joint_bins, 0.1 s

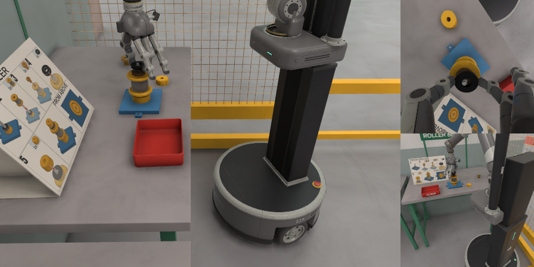R joints 12 32 21 90 -32 70 -122, 648 37 1019, 0 0 -100, -42 91 0, 47, tips 0 -38 175, 30 102 174, 0 32 177, -30 103 172. Torso joints 764. Camera 850 1088 1490, -31 -75 -59, -93 37 1

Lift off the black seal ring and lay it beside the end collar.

130 124 129 129 128 132 125 55 128 128 128 128 128 128 128 128 128 128 127 129 128
